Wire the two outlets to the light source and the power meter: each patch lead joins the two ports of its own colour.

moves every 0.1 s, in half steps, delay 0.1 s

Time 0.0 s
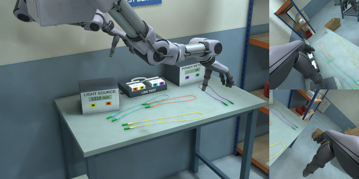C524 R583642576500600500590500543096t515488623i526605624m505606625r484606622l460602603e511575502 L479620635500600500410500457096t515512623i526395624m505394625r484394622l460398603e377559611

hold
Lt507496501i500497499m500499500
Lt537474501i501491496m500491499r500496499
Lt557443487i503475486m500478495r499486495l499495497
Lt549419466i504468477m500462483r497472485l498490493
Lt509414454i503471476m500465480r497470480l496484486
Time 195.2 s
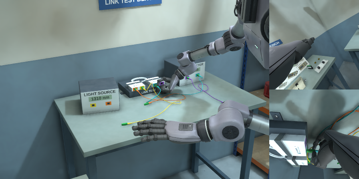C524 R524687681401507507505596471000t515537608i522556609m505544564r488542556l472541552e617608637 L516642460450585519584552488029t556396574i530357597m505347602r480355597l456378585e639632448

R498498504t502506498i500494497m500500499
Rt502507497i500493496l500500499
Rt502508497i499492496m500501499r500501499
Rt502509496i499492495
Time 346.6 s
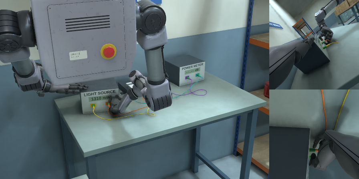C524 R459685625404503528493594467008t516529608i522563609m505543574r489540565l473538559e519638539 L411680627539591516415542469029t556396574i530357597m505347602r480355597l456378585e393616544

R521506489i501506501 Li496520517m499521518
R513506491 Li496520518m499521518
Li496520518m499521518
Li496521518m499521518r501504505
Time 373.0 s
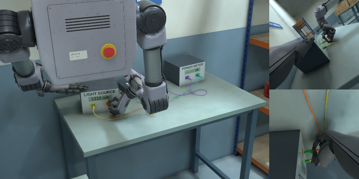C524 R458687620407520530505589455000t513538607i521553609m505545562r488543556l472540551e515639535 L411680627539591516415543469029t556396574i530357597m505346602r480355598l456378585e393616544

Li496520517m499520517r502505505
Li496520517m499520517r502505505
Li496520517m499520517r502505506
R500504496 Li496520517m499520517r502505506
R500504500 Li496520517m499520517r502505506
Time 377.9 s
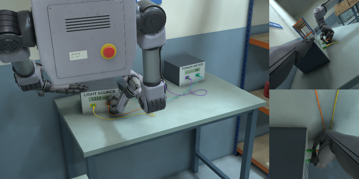C524 R457687623406518529507593465000t516536608i522555609m505544568r489540560l473538555e513639536 L411680627539591516415542469029t556396574i530357597m505346602r480355597l456378585e393616544

Li496520517m499521518r502505506
R500502494t501509496i499491495m500500497r500501498l500501498 Li496520517m499521518r502505505
R501502490r500501498 Li496520517m499521518r502505505
R503502490502500502500m500501498r500501499l500501498 Li496520517m499521518r502505505
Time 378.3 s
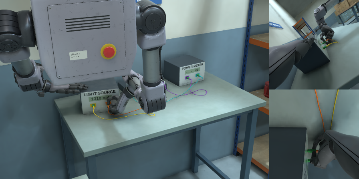C524 R457687623406518529507593465000t516536608i522555609m505544565r488541557l473539552e513639536 L411680627539590516415543469029t556396574i530357597m505347602r480355598l456378585e393616544

R506502492505500508500r500501499 Li496520517m499521518r502505505
R510502495507502510500 Li496520517m499521518r502505505
R508502497507502510500 Li496520517m499521518r502505505
R504502496505500508500 Li496520517m499521518r502505506
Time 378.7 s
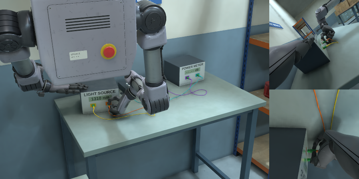C524 R458687622405511530501595469000t515536608i522555609m505545563r488543556l472540551e515639535 L411680627539590516415543469029t556396574i530357597m505347602r480356597l456378585e393616544

R504502496504500504500 Li496520517m499521518r502505506
Li496520517m499521518r502505506
Li496520517m499521518r502505505
Li496520517m499521518r502505505
R498502496t501510495i499490494m500500499l500501500 Li496520517m499521518r502505505
R498502498 Li496520517m499521518r502505505
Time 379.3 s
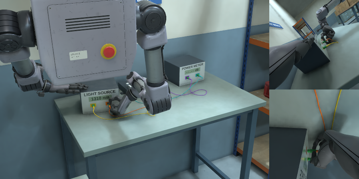C524 R458686623405508530499596471000t515536608i522555609m505545563r488543556l472540551e517639534 L411680627539591516415543469029t556396574i530357597m505347602r480356598l456378585e393616544

R498502500 Li496520517m499521517r502505505
R498502502 Li496520517m499521517r502505506
R498502502 Li496520517m499521517r502505506
R498500504 Li496520517m499521518r502505506
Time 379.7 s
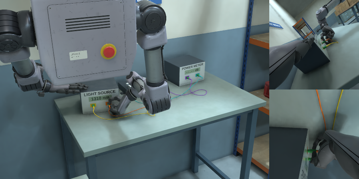C524 R458686624405508530499596471000t515536608i522555609m505545562r488543556l472540551e517639535 L411680627539591516415542469029t556396574i530357597m505347602r480356597l456378585e393616544

R498498504 Li496520517m499521518r502505506
Li496520517m499521518r502505505
R500500500 Li496520518m499521518r502505505
Li496520518m499521518r502505505
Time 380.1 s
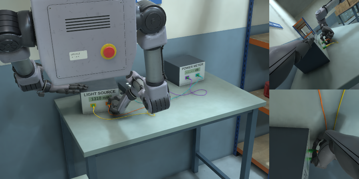C524 R458686624405508530499596471000t514537607i522555609m505545562r488543556l472540551e516639536 L411680627539591516415542468029t556396574i530357597m505347602r480355598l456378585e393616544

Li496520518m499521518r502505506
Li496519517m499521518r502505506
Rt505516492i499484489m500500501r500500501l500500501 Li496518517m499521518r502505506
Rt506524485i498477482 Li496518517m499521519r502505506
R500498502t506525484i498477481 Li496519517m499521519r502505505
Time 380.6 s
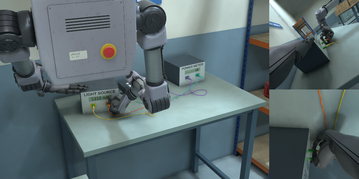C524 R458686624405508530499596471000t514537607i522555609m505545563r488543556l472540551e516639536 L411680627539591516415542468030t556396574i530356597m505346601r480355597l456378585e393615544

R500498504i498476480 Li496520517m499522519r502504505
R498496506r500500499l500500499 Li496520517m499521519r502504505
R498494508t507525484m500500499 Li496519516m499521518r502505505
R495492510 Li496519516m499521518r502507507
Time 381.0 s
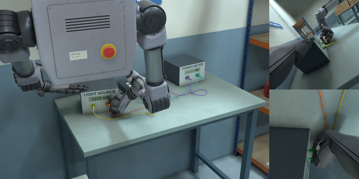C524 R458686625405508530499596471000t513537607i522555610m505545563r488543556l472540551e516639537 L411680627539591516415542468030t556396574i530356597m505346602r480355597l456378585e393615544

R495492512 Li496520517m499521518r502506506
R495492512 Li496520517m499521518r502505505
Li496520517m499521518r502505505
Ri498474478 Li496520517m499521518r502505505
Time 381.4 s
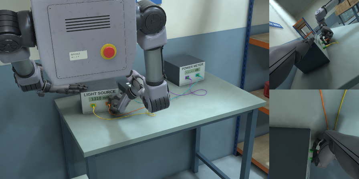C524 R458686626405509530499595470000t513539607i522556610m505545562r488543555l472540551e516639538 L411680627539591516415543468029t556396574i530357597m505347602r480355597l456378585e393616544

Li496520517m499521518r502505505
Li496520517m499521518r502505506
Li496520517m499521518r502506506
Li496520517m499521518r502505506
R492494507500500500500 Li496520516m499521518r502505506
R491496509498500500500 Li496520516m499521518r502505506
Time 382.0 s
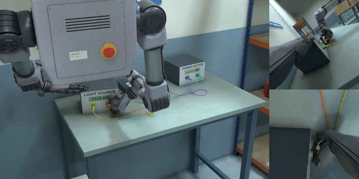C524 R458686626405509530499595470000t513539607i522556610m505545562r488543555l472540551e516638538 L411680627539590516415543468029t556396574i530357597m505347602r480355597l456378585e393616544

R491496511 Li496520516m499521518r502505506
R489496513500500502500 Li495520517m499521517r502505505
R489494513t510523485i498474477 Li495521517m499522517r502505505
R491494511500500500500 Li495521517m499521517r502505505
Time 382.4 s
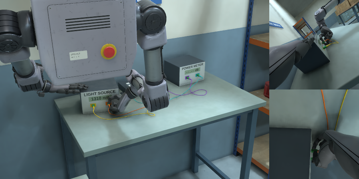C524 R458686627405509530499595468000t512539607i522556610m505545562r488543555l472540551e515638539 L411680627539590516415543468029t556396574i530357597m505347602r480355598l456378585e393616544

Li495521517m499521518r502505505
Li495521518m499521518r502505505
Li495521518m499522518r502505505
Li495521518m499522518r502505506
R491494511504500502500 Li495520518m499522518r502506506
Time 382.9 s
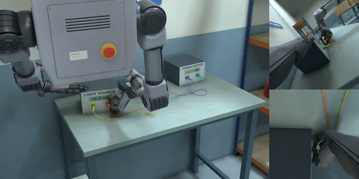C524 R458686627405510530500595468000t512539607i522556610m505545562r488543555l472540551e515638540 L411680627539590516415543468029t556396574i530357597m505347602r480355597l456378585e393616544

R491496511506500502500 Li495520517m499522519r502505506
R491496513508500502500 Li495520517m499522519r502505506
Li495520517m499522519r502505506
R491494515504500502500t508523485i498475479 Li495520517m499522518r502505506
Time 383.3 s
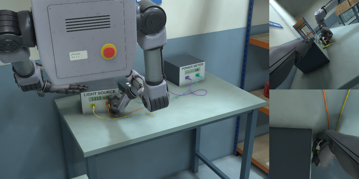C524 R458686627405508531499596471000t512539607i522556610m505545562r488543555l472540551e515638539 L411680627540590516416543468029t556396574i530357597m505347602r480355597l456378585e392615544

Li495520517m499522518r502505506
Li495520517m499522518r502505505
Li495520517m499522518r502506506
Li495520517m499521518r502506505
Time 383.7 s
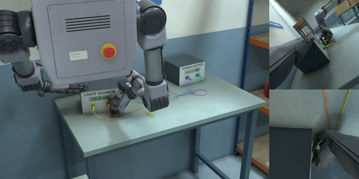C524 R458686627405508531498596471000t511539607i522556610m505545562r488543555l472540551e515638539 L411680627540590516416543468029t556396574i530357597m505347602r480355598l456378585e392615544

R491496511t507521487i498477482 Li495520517m499521518r502505505
R494498506t507519489i498478484 Li495520517m499521518r502505505
R496498500t507517490i499480485 Li495520517m499521518r502506506
R498500496t507516491i499481486 Li495520516m499521518r502506507
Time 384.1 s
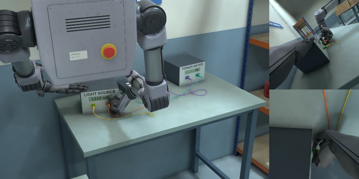C524 R458686627405507531498596471000t512539607i522556610m505545562r488543555l472540551e516638539 L411680627540590516415543468029t556396574i530357597m505347602r480356597l456378585e392615544

R498502492500498500500 Li495520516m499521518r502506507
R501504488498498500500t506515491i499482487 Li495520516m499521518r502506507
R501504486 Li495520517m499521518r502505506
R501506484t505515492i499483488 Li495520517m499521518r502505506
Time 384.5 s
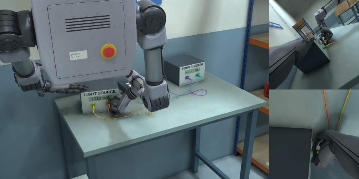C524 R458686627405507530498596471000t513538607i522556610m505545562r488543555l472540551e516638538 L411680627539590516415543469029t556396574i530357597m505347602r480356598l456378585e393616544

Li495520517m499521518r502505505
Li495520517m499521518r502505505
R503506486 Li495520517m499521518r502504504
Li495520517m499521518r502505505
Li495520517m499521518r502505505
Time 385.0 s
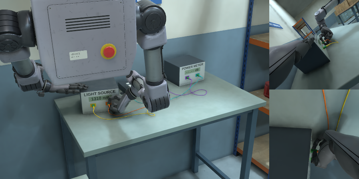C524 R458686626405507530498596472000t514538608i522555610m505545562r488543555l472540551e516639538 L411680627539591516415542469029t556396574i530357597m505347602r480356598l456378585e393616544

R501506488 Li495520517m499521518r502505505
R501504490i499484489 Li495520517m499521518r502505505
R500504492t502508496i500491495 Li495520517m499521518r502505506
Rt500499500i500499500 Li495520517m499521518r502506506
Ri500501500 Li495520518m499521518r502505506
Rt500499500 Li495520518m499521518r502505506
